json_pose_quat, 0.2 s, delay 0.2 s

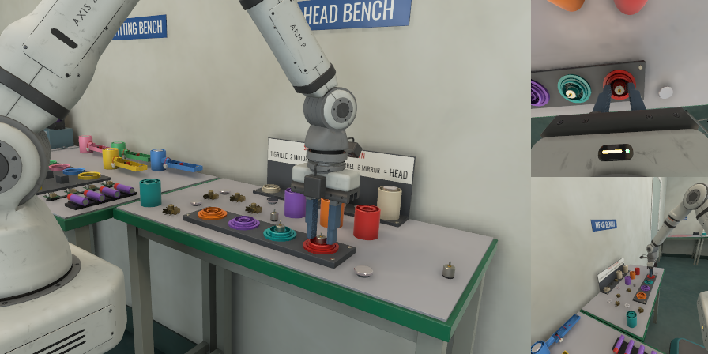R 481 -226 37, -1 0 -100, 0 -100 0, 30. Camera -137 -569 315, 77 59 -24, 61 -79 2
{"arm": {"position": [0.481, -0.226, 0.037], "rotation": [0.001, -1.000, -0.002, 0.004], "gripper": 0.030}}

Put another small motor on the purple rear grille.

{"arm": {"position": [0.485, -0.240, 0.064]}}
